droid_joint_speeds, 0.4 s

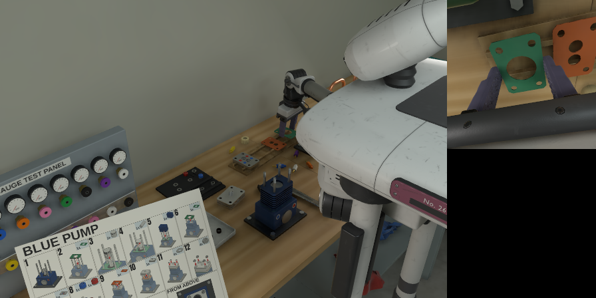R joints 65 88 -90 49 -89 82 -21, 789 -442 866, 13 1 -99, -9 100 -1, 57. Torso joints 625. Base. Camera -176 713 1751, 64 -55 -54, -67 -74 -3

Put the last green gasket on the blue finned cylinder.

[0.47, 0.12, 0.09, 1.02, 0.10, 0.14, -0.08, 0.52, 0.000, 0.000, 0.000, 0.000]
